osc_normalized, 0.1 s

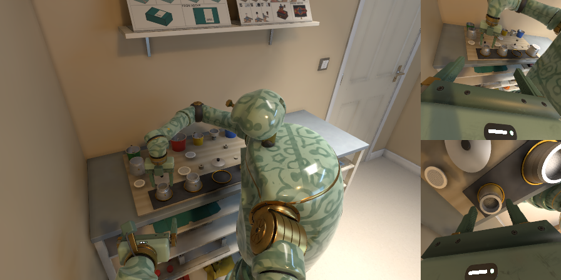R 472 -133 951, 0 0 -100, -99 -16 0, 64. L 401 181 1089, 16 -94 -32, -98 -17 2, 110. Base. Camera 202 594 1637, 8 -84 -53, -100 -10 0

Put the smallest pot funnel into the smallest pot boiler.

[-0.001, 0.001, 0.008, 0.000, 0.000, 0.000, 0.38, 0.000, 0.000, 0.000, 0.000, 0.000, 0.000, -1.00, 0.000, 0.000, 0.000]
